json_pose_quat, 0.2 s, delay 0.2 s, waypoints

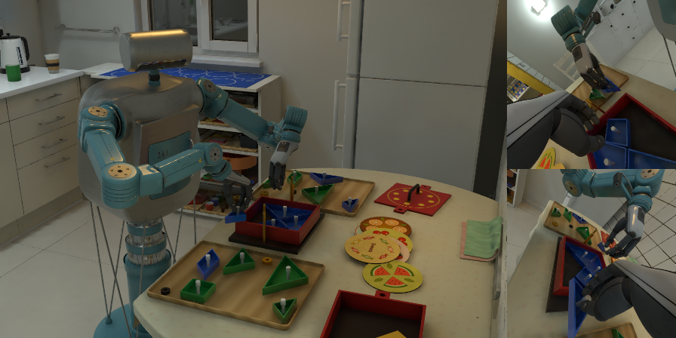R 425 -15 887, 0 0 -100, 40 92 0, 4, tips 15 37 124, 24 57 125, 6 55 125. L 475 141 923, 3 -2 -100, -20 98 -2, 21, tips 15 -29 124, 24 -64 125, 6 -65 126. Base. Camera 1395 -1309 1614, -54 77 -35, 82 57 -1
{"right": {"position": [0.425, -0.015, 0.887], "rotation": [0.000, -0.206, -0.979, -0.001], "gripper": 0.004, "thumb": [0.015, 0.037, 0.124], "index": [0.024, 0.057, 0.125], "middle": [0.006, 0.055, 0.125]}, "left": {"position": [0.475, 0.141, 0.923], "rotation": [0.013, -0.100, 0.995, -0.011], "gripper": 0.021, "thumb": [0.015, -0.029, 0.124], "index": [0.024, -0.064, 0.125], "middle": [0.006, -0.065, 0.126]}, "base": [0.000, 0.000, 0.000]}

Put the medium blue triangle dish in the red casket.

{"right": {"position": [0.437, 0.091, 0.886], "rotation": [-0.002, -0.202, -0.979, -0.001], "gripper": 0.000, "thumb": [0.016, 0.045, 0.121], "index": [0.023, 0.052, 0.123], "middle": [0.006, 0.052, 0.123]}, "left": {"position": [0.461, 0.228, 0.935], "rotation": [0.012, -0.371, 0.928, -0.005], "gripper": 0.020, "middle": [0.006, -0.065, 0.125]}, "base": [0.000, 0.000, -0.001]}
